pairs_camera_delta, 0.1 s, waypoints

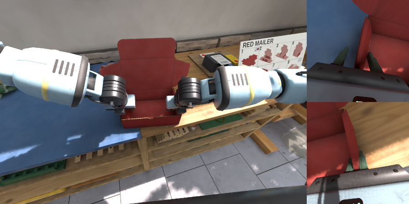R 103 31 556, -4 30 95, 100 -6 6, 9. L -134 33 534, -8 32 94, 100 -3 9, 58. Base. Head -5 49. Camera 459, 0 -66 -75

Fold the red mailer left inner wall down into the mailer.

R: position x=+2 y=+14 z=+16 rotation rx=+0.7 ry=+0.2 rz=+0.1 grip=-1 | L: position x=-2 y=+0 z=+5 rotation rx=+0.9 ry=-0.1 rz=+0.2 grip=-1 | base forward=+0 left=-1 turn_left=+0.0 | head pan=-0.7 tilt=-0.6
